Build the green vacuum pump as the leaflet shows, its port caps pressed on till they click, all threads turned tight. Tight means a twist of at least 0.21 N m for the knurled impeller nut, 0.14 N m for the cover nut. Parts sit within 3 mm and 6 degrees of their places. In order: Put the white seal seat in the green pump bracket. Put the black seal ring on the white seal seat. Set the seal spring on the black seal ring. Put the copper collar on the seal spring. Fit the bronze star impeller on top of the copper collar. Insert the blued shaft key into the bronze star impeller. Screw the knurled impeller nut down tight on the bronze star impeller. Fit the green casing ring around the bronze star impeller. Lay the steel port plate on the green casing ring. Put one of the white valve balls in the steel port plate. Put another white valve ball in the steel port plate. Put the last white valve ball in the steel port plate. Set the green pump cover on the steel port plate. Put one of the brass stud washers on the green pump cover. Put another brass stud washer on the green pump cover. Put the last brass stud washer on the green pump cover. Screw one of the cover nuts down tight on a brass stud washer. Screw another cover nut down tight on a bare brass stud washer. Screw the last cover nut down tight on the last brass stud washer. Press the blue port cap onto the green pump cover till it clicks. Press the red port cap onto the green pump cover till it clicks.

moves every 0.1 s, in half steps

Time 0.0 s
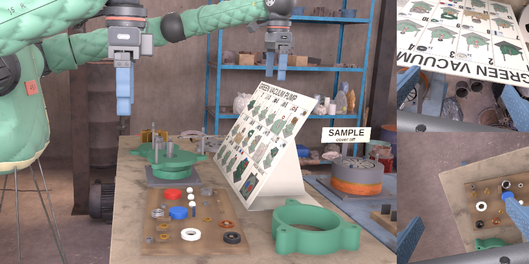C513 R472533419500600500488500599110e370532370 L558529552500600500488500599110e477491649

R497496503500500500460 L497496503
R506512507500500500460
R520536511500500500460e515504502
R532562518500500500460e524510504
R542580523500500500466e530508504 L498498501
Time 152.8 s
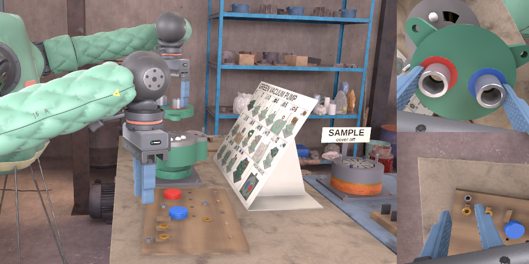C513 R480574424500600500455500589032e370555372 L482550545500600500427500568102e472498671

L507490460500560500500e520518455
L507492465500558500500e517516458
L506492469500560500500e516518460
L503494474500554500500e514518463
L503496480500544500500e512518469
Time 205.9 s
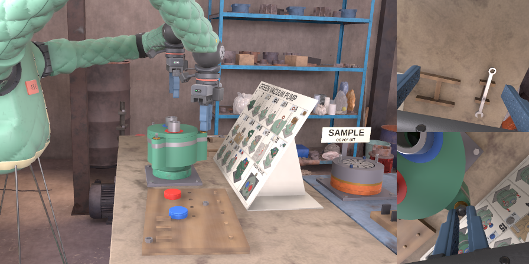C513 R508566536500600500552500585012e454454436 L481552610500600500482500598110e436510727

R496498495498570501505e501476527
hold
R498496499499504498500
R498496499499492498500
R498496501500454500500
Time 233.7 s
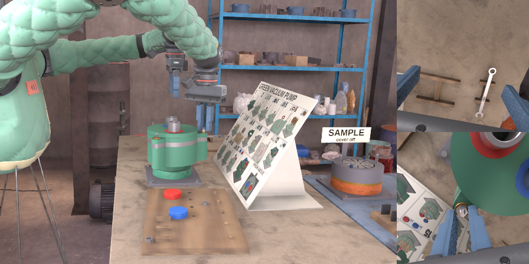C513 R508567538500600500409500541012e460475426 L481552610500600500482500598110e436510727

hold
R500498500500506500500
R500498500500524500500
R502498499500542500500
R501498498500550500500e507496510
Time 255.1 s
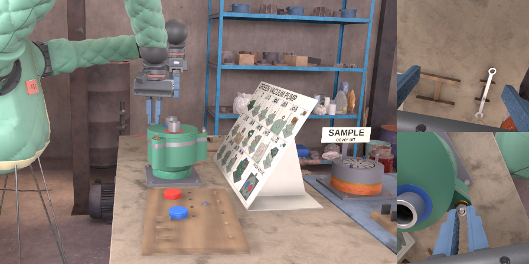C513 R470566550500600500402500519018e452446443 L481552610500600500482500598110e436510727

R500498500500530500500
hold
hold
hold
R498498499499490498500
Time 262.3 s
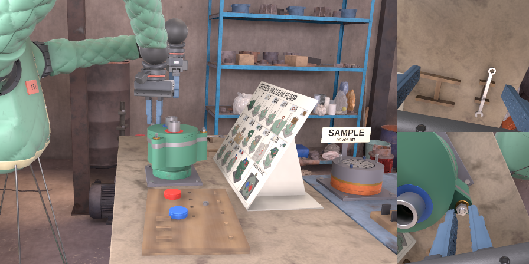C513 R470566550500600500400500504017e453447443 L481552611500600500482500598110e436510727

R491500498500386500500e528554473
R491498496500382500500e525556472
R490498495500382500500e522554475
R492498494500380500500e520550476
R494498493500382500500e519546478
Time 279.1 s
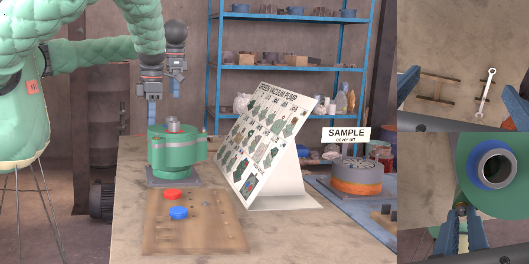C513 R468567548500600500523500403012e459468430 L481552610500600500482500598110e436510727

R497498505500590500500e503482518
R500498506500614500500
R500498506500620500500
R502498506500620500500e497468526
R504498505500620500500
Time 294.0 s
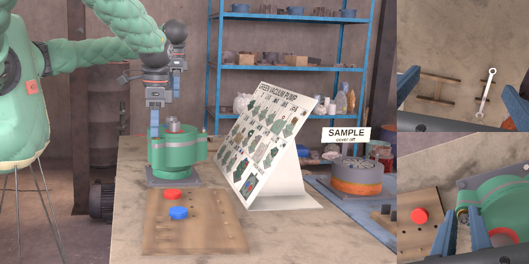C513 R475566513500600499485501599017e428459407 L481552610500600500482500598110e436510727

R499496498502410499500e510532485
R499496496502386499500
R498496494499384498500e510538483
R501494496499382498500
R503496497500380500500
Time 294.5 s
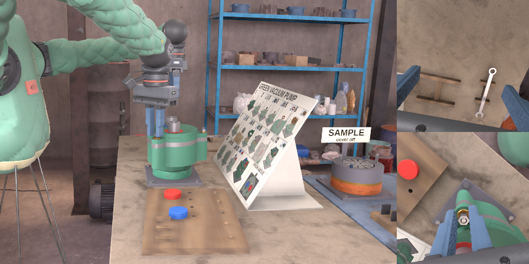C513 R475566511500600500409500542017e429468402 L481552610500600500482500598110e436510727

R504496499500382500500e515528494
R504498501500382500500
R505498503499382498500e518526497
R505498503499388498492
R501496502500426500500
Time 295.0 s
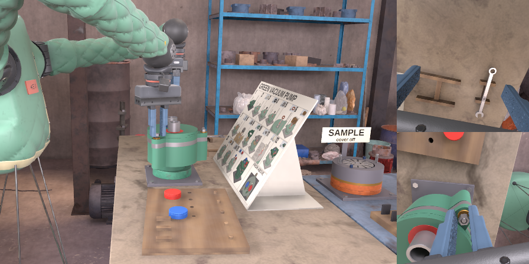C513 R477566511500600500416500446017e430474400 L481552610500600500482500598110e436510727

R499496502500470500500
hold
R497496503500500500495
hold
R495496504500508500500
R494496502500548500500e506496507
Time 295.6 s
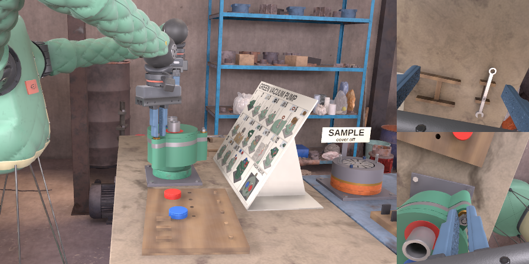C513 R477566511500600500418500442012e430474400 L481552610500600500482500598110e436510727

R490496501500590500500
R490496501500616500500e503480512
R488496503500620500500e504476515
R489496505500618500500e505474517
R491496507500620500500e507474519
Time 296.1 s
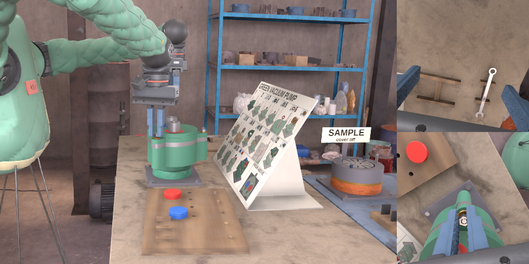C513 R475566511501600499404501529012e429469402 L481552610500600500482500598110e436510727

R491496507500620500500e509470523
R494496508502620499500
R495496510502620499500
R496496509502614499510
R498496507500572500505e509482518
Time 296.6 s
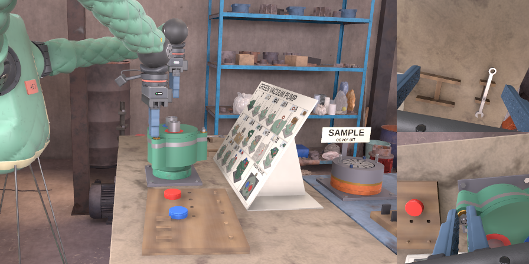C513 R474566513500600499477501597012e428460407 L481552610500600500482500598110e436510727

R499496502500528500500
hold
R498498501502492499500
R498498499500454500500
R499498496500410500500
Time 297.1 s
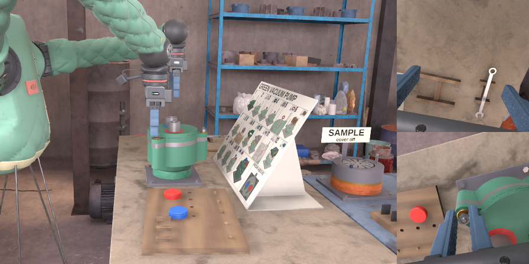C513 R474566513500600500477500597017e428461406 L481552610500600500482500598110e436510727

R501498496500388500500
R503496495500384500500e512536484
R503496497500382500500
R503498497500382500500
R504498499500380500500e515528494
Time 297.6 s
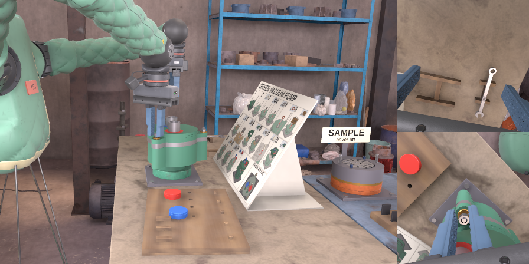C513 R475566511500600500405500532017e429469402 L481552610500600500482500598110e436510727

R504498501499380498500
R505498503499384498500e518528497
R503496503500390500492
R501496504500428500500
R501496502500470500500
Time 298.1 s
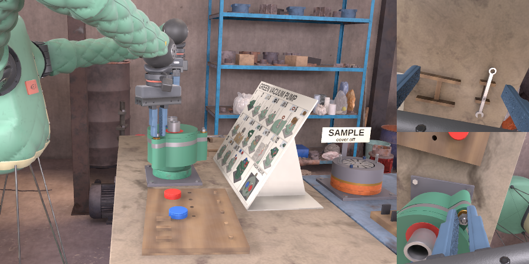C513 R477566511500600500418500443012e430475400 L481552610500600500482500598110e436510727

R496498501500494500495
hold
hold
R496498501500508500500
R494498500500548500500
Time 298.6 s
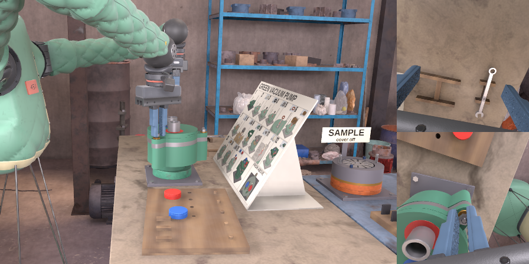C513 R477566511500600500418500442012e430475400 L481552610500600500482500598110e436510727

R492498500500590500500e505484511
R490498501500616500500e504480513
R490498501500618500500e504478515
R490498503500620500500e505474517
R491498505500618500500e508472521
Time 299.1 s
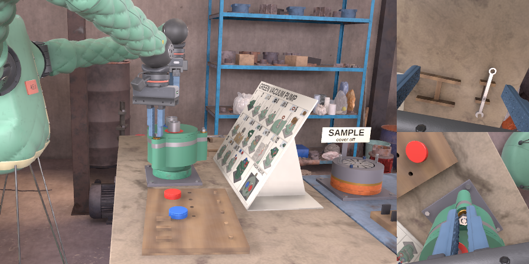C513 R476566511501600500405501530012e429470401 L481552610500600500482500598110e436510727

R491498507500618500500e509470523
R491498507501618502500e509468524
R494498508500620500500e510466526
R496498507500612500510
R497498505500572500505
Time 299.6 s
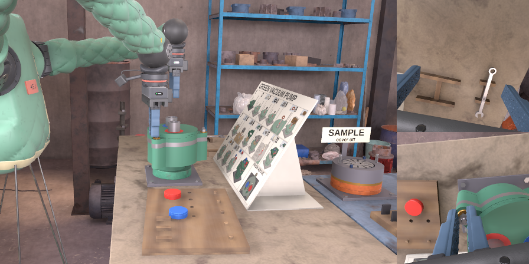C513 R474566513500600500477500597012e428461406 L481552610500600500482500598110e436510727

R499498502500528500500
hold
R499496502500492500500
R498496501500454500500
R499496496500410500500
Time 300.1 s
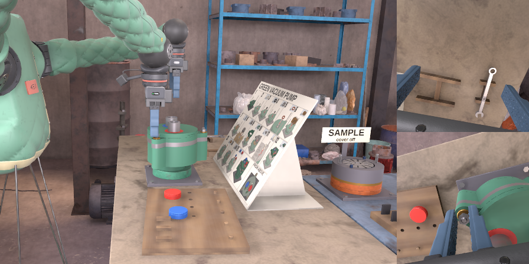C513 R474566513500600500478500598017e428461406 L481552610500600500482500598110e436510727

R500498494500386500500e511540482
R502498493500380500500
R503498497500382500500
R504496499500382500500e514530492
R504498501500384500500
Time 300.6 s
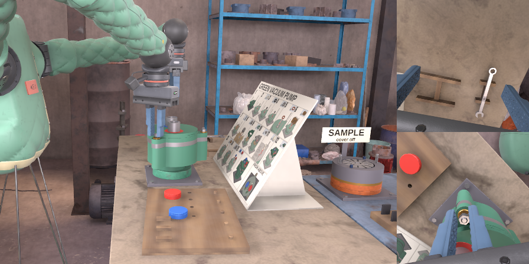C513 R476566511500600500405500532017e429469402 L481552610500600500482500598110e436510727

R504498501500380500500
R505496503499380498500e516524497
R503496503499388498492
R501498502500426500500
hold
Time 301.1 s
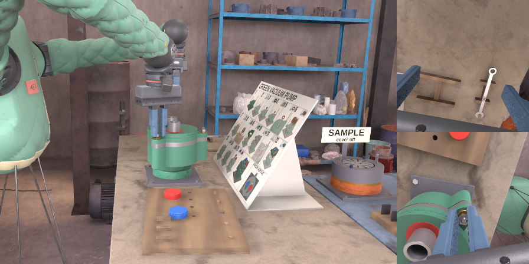C513 R477566512500600500418500443012e430475400 L481552610500600500482500598110e436510727

R496498501500496500495
hold
hold
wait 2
R494498500500548500500
R492498500500594500500e505486511
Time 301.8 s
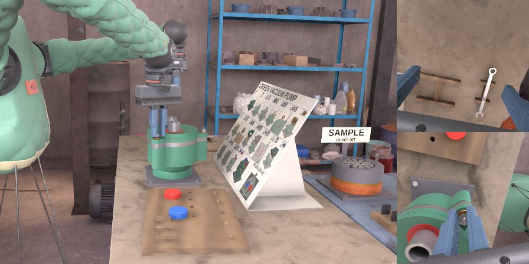C513 R477566511500600500409500459012e430474400 L481552610500600500482500598110e436510727

R490498501500618500500e505482511
R490498501500618500500e506480513
R490498503500618500500e505474517
R491498505500618500500e506472519
R491498507500620500500e509472523
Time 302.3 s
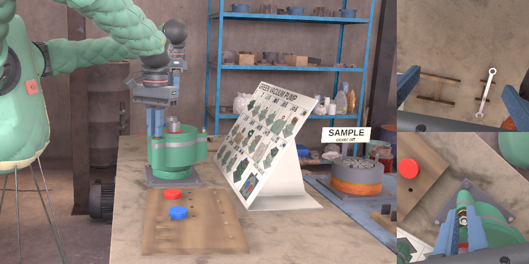C513 R475566512500600500418501558012e429468402 L481552610500600500482500598110e436510727

R491498507500620500500
R494498508500620500500
R496498507500610500510
R497498505500574500505
hold
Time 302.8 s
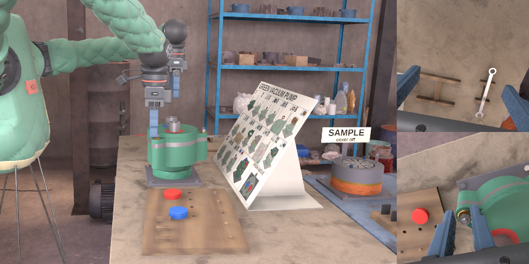C513 R474566512500600499490501599022e428459407 L481552610500600500482500598110e436510727

hold
hold
hold
R496496501500492500500e510512499
R498496499500454500500e512524492
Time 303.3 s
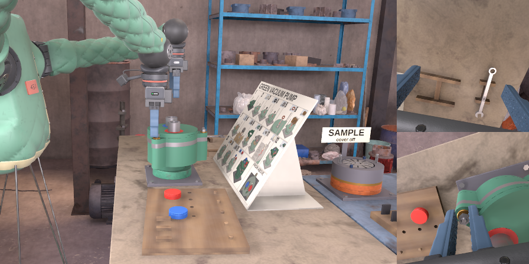C513 R474566513500600499485501599017e428460407 L481552610500600500482500598110e436510727

R499498496500410500500
R500498494500388500500
R503498495500382500500e513536486
R503496497500380500500
R504496499500384500500
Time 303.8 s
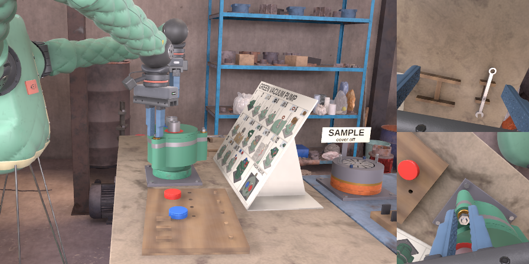C513 R475566511500600500409500542017e429468402 L481552610500600500482500598110e436510727

R504498499500380500500e515528494
R504498501500380500500
R505498503500382500500e515524496
R503496503500392500492
R501498504500430500500
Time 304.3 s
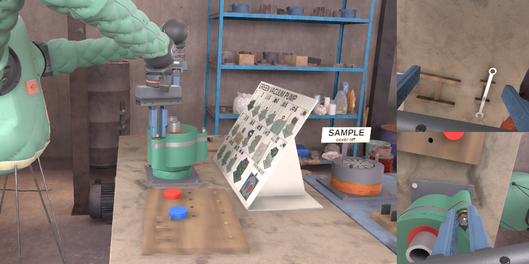C513 R477566511500600500416500446012e430474400 L481552610500600500482500598110e436510727

hold
R497496503499496498495
hold
hold
R496496501500508500500
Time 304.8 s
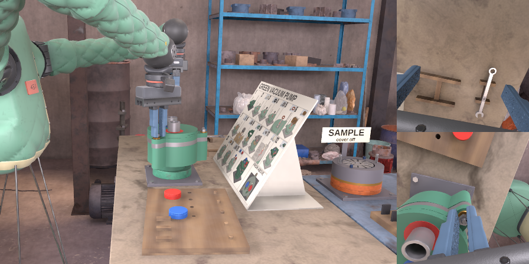C513 R477566511500600500419500441012e431474400 L481552610500600500482500598110e436510727

R494496502500548500500e507498504
R492496500500590500500
R490496501500614500500
R490496503500620500500e504476513
R490496503500620500500e504480513
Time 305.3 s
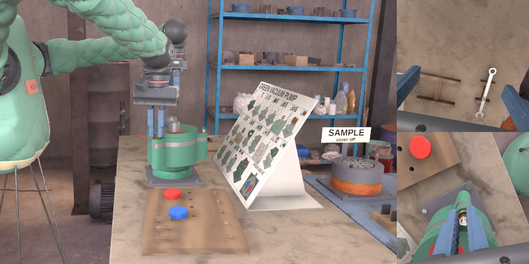C513 R476566511500600499402500520012e429471401 L481552610500600500482500598110e436510727

R491496505502618499500e502476514
R491496507502618499500e504468522
R494496508500618500500e509468524
R494496508500618500500e510470526
R496496509500612500510e510470526
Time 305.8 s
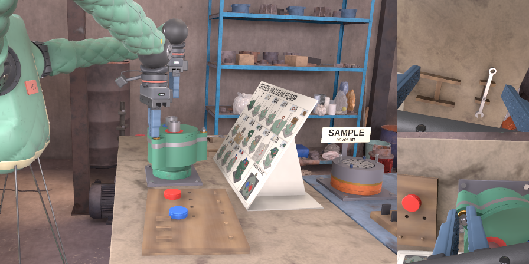C513 R474566512500600500468500595012e429464405 L481552610500600500482500598110e436510727

R498496507500572500505e510478520
R499496502500530500500
hold
R499498502500492500500
R498498501500452500500
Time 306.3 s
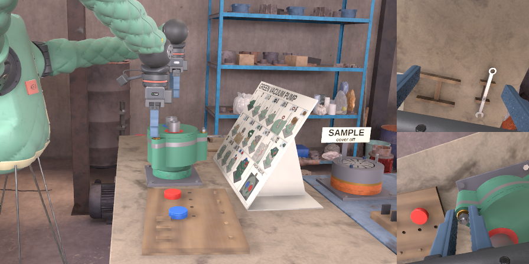C513 R474566513500600499486501599017e429461407 L481552610500600500482500598110e436510727

R499498496500410500500
R500498494502386499500e510538483
R503496495502384499500
R503498495500382500500e513534488
R503496497499380498500
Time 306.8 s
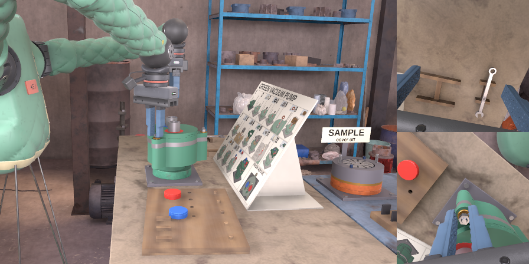C513 R475566511500600500409500542017e429468402 L481552610500600500482500598110e436510727

R504498499499380498500e515532496
R504496501500380500500
R505498503500380500500
R504496505500388500492e517518501
R501498504499428498500
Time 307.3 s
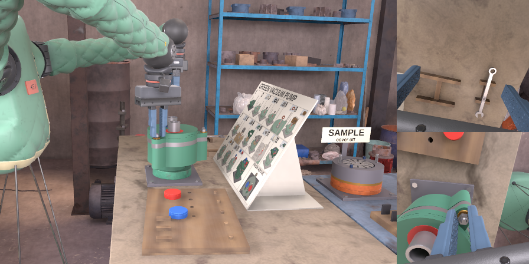C513 R477566512500600500416500446013e430474400 L481552610500600500482500598110e436510727

R499498502500470500500
R498498501500494500495
hold
hold
R496498501500510500500
R494498500500548500500
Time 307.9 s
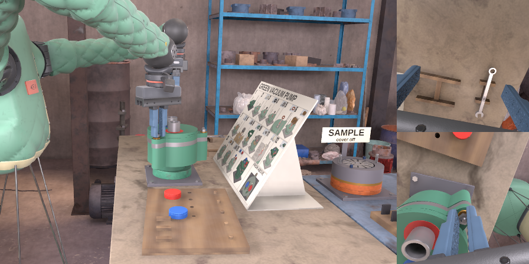C513 R477566512500600500418500443012e430475400 L481552610500600500482500598110e436510727

R491498498500590500500e505486511
R489498499500614500500e504482513
R490498501500618500500e504478515
R490498503498620501500e507474519
R490498503498620501500e508474521
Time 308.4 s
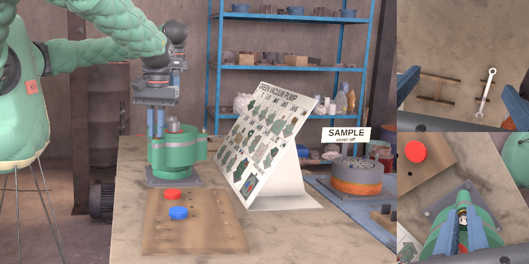C513 R476566511500600500405500531012e429470401 L481552610500600500482500598110e436510727

R491498505500618500500e508472521
R491498507500620500500e509468524
R493498506500620500500e510464528
R494498508500610500510e510468526
R495498506500574500505
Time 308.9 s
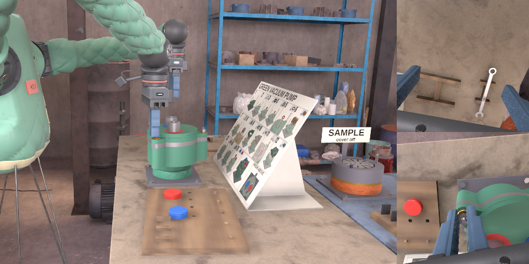C513 R474566513500600500476500597018e429462406 L481552610500600500482500598110e436510727

hold
hold
R501498502500500500500
hold
R498496501500492500500
